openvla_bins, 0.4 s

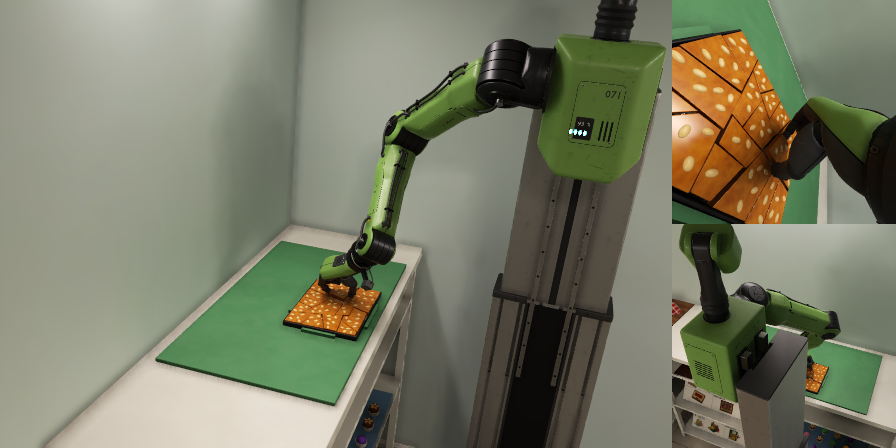R 6 168 1601, 10 63 77, -95 -16 25, 27, tips 13 16 124, 15 73 125, 6 44 67, -10 41 60. Base. Camera 1618, 7 -93 -36

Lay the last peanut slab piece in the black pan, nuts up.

128 127 127 128 128 128 80 127 122 128 127 134 128 128 128 128 128 128 128 128 128 128
